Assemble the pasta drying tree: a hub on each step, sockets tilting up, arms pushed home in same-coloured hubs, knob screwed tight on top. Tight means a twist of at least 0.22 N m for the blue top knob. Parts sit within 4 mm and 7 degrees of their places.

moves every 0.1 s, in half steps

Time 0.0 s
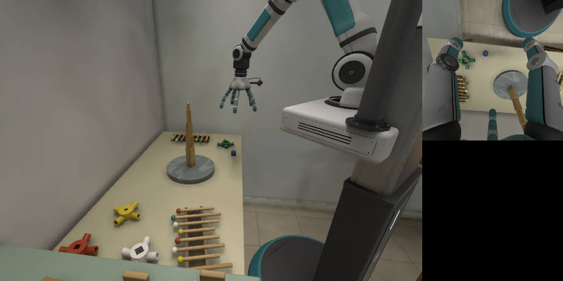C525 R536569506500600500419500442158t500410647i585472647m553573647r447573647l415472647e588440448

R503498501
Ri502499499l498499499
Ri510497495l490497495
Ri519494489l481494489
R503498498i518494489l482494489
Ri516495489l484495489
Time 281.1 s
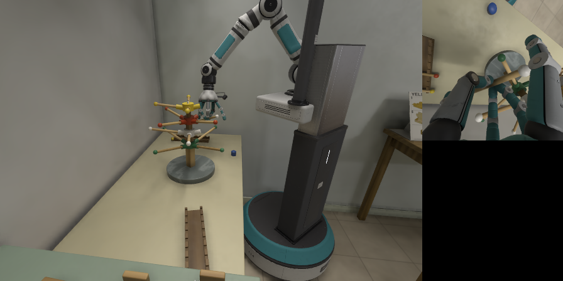C525 R497589516499595469446473420006t500489645i590471645m506510645r494510645l411471645e569456527

R563488388472438515500
R562488391474444516500
R557488399481458514500
R551490412486470511500
R543492429493480507500
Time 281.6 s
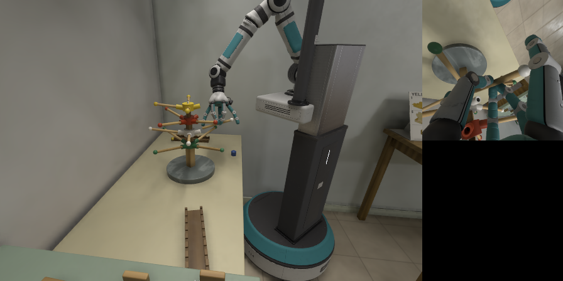C525 R512586488504588452490453412006t500489645i590471645m506510645r494510645l411471645e575452520

R530494446496488505500
R509498461
R492502476498498501500
R484502489
R483502496
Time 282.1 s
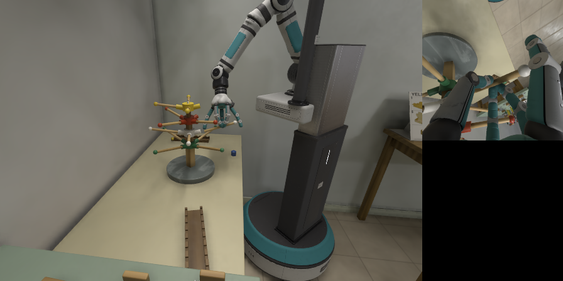C525 R514586478505587451496451413006t500489645i590471645m506510645r494510645l411471645e575452516

hold
R498500501
Rt500528478m486475479r514476480
hold
hold
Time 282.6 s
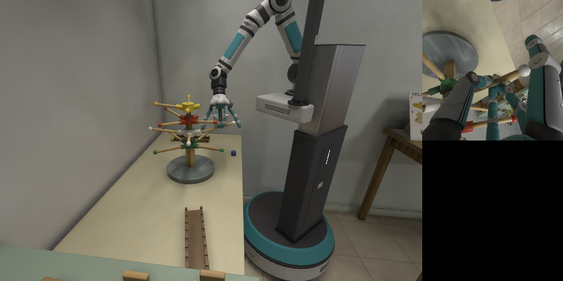C525 R512586478505587451496451413006t500489645i590471645m506510645r494509645l411471645e574453516

R500500500500502507500
R498502501500504512500
R498500501501502509500
R497500499
R494500499
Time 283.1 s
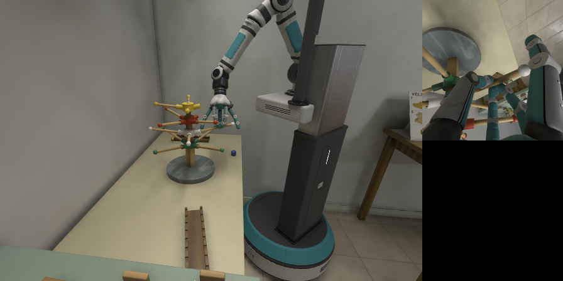C525 R511587478500587451497451413006t500489645i590471645m506510645r494509645l411471645e575452516

R494500501
R494500501
R493500500
R489500497
R486502500
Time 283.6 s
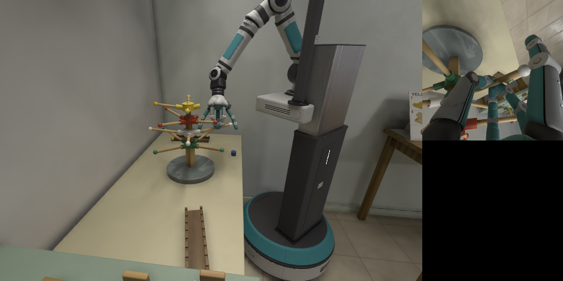C525 R508587478500587451497451413006t500489645i590471645m506510645r494509645l411471645e573453516

R484502501
R484502501
R485502498
R486502500r513476480
R490500499
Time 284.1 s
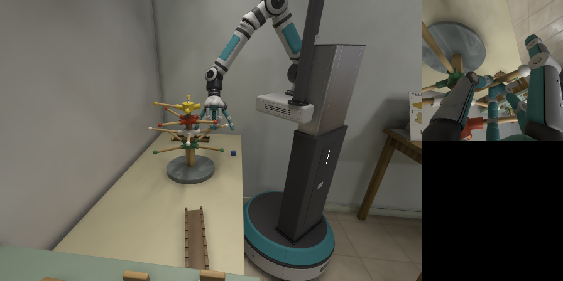C525 R504588478500587451497451413006t500489645i590471645m506509645r494509645l411471645e570456516

hold
R500498500
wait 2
R498500501
R496500500
hold
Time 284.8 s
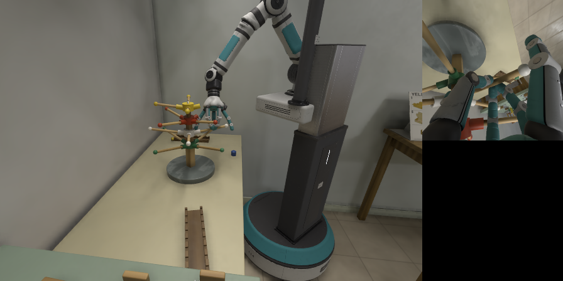C525 R504589478500587451497451413006t500489645i590471645m507509645r494509645l411471645e569456515

hold
R498498501499502503500
R503496501
R506496501m486475478r512476480
R510496501
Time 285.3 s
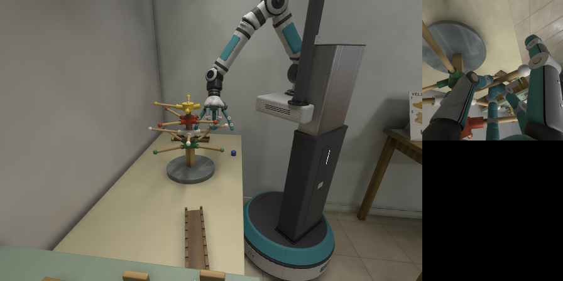C525 R504588478499587451497451413006t500489645i590471645m506509645r494509645l411471645e570456516

hold
hold
hold
R506498501499500498500t500516490m493486490r507487491
Rt500501500m500499500r500499500
Rt500499500m500501500r500501500
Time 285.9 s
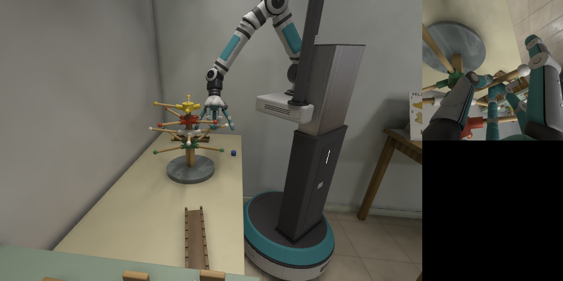C525 R504588478499587451497451413007t500488646i590471645m506510646r493509646l411471645e570455516

Rm500501500
Rt500500499m500500499r500500499
R503498498t500500499m501500499r500500499
Rm501500499r500500499
hold
Rt500500499
hold
Rt500500499
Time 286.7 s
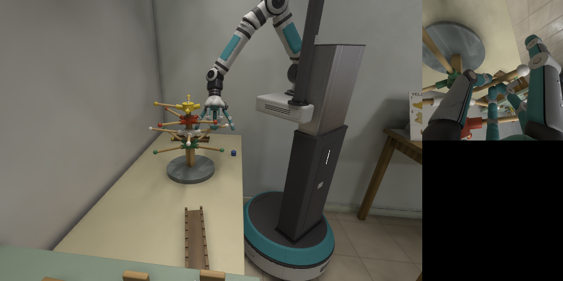C525 R505588477499587451497451413012t500485645i590471645m508512645r492511645l411471645e571455516

R505490504
R511482510
R519468519
R523458526503500501500t500498501i510497495m502503501r498503501l490497495
R518462533506500501500t500497501i513495492m503503501l485495491
